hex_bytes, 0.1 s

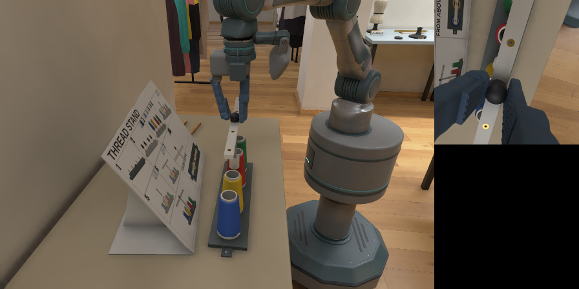R 46 303 637, 3 100 1, 99 -2 -14, 20. Base. Camera 558, -1 51 86, 100 2 0

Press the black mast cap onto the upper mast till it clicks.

801800821800800800FF3800800800
